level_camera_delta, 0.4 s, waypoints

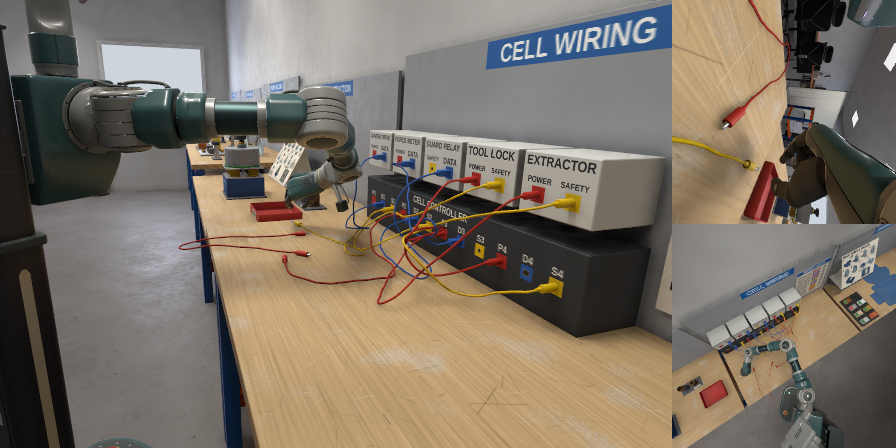R -106 273 1239, -18 61 77, -98 0 -22, 12, tips 15 28 124, 15 66 126, 6 44 74, -10 40 66, -21 39 60. Base. Camera 339, 0 25 97, 100 -1 0

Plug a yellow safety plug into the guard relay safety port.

R500560510500499499501t500500500i500500500m500499499r500500499l500500500 B500500500
